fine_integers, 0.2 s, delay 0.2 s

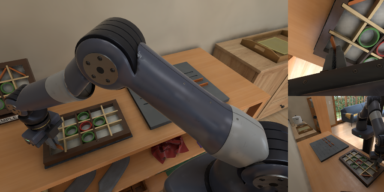R 441 466 58, 0 0 -100, 71 -71 0, 5. Base. Camera 6 302 605, 67 -30 -68, -41 -91 0
44051,46589,5784,-29005,-12016,-26,498,0,0,0

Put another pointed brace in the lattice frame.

44182,46479,5656,-29047,-11976,11,0,0,2,1
